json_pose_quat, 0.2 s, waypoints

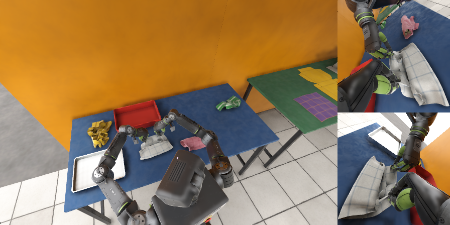R 550 -107 885, 0 1 -100, 36 93 1, 0, tips 15 34 123, 21 46 124, 5 45 125, -13 47 121, -28 49 109. L 562 12 881, 1 1 -100, -12 99 1, 0, tips 15 -38 125, 22 -49 125, 4 -47 126, -12 -48 121, -28 -49 109. Base. Camera -101 150 1909, 59 -31 -74, -48 -88 -2
{"right": {"position": [0.550, -0.107, 0.885], "rotation": [0.002, -0.181, -0.983, -0.007], "gripper": 0.000, "thumb": [0.015, 0.034, 0.123], "index": [0.021, 0.046, 0.124], "middle": [0.005, 0.045, 0.125], "ring": [-0.013, 0.047, 0.121], "little": [-0.028, 0.049, 0.109]}, "left": {"position": [0.562, 0.012, 0.881], "rotation": [0.003, -0.058, 0.998, 0.004], "gripper": 0.000, "thumb": [0.015, -0.038, 0.125], "index": [0.022, -0.049, 0.125], "middle": [0.004, -0.047, 0.126], "ring": [-0.012, -0.048, 0.121], "little": [-0.028, -0.049, 0.109]}, "base": [0.000, 0.000, 0.000]}

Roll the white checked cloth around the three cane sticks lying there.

{"right": {"position": [0.533, -0.105, 0.890], "rotation": [0.003, -0.181, -0.984, -0.007], "thumb": [0.018, 0.058, 0.114], "index": [0.019, 0.032, 0.118], "middle": [0.005, 0.039, 0.121], "ring": [-0.013, 0.047, 0.122], "little": [-0.027, 0.050, 0.109]}, "left": {"position": [0.547, 0.013, 0.887], "rotation": [0.002, -0.049, 0.999, 0.001], "thumb": [0.019, -0.070, 0.111], "index": [0.019, -0.034, 0.118], "middle": [0.005, -0.039, 0.121], "ring": [-0.012, -0.048, 0.122], "little": [-0.027, -0.049, 0.109]}}
